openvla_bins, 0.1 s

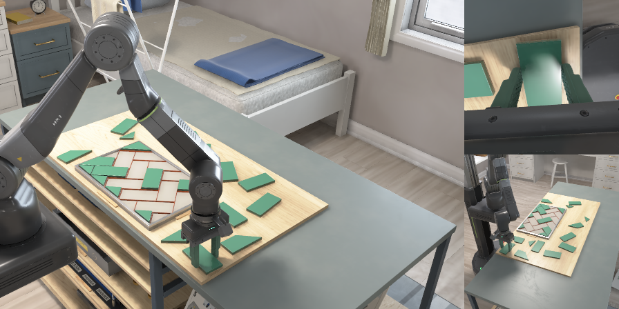R -67 254 1386, -3 85 52, -78 30 -55, 49. Base. Camera 970, 3 -85 -52

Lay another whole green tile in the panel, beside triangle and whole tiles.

127 121 126 128 127 128 101 128 128 128
